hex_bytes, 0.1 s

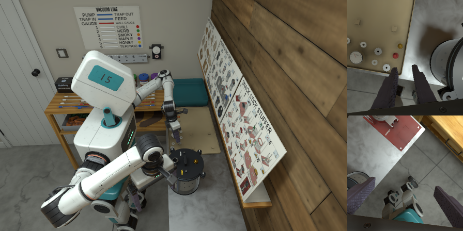R -67 702 378, 0 100 0, -81 0 -58, 128. L 13 970 898, 16 99 1, 36 -6 -93, 31. Base. Camera 1997, 0 66 75, 100 1 0

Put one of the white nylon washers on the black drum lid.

80080080080080080000080D72C8D58147BF7A7C2D800800800
